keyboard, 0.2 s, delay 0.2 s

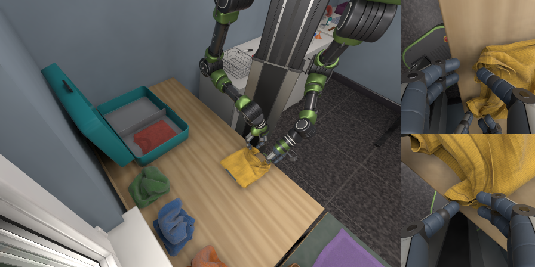R 320 901 669, -6 99 -15, -100 -5 3, 24, tips 0 -21 145, 12 20 146, -12 20 147. L 398 901 578, -15 99 -3, -89 -15 -44, 24, tips 0 21 145, 12 -20 147, -12 -20 147. Base. Camera 942, 3 77 64, 100 -3 0

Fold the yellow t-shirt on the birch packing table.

R> x1
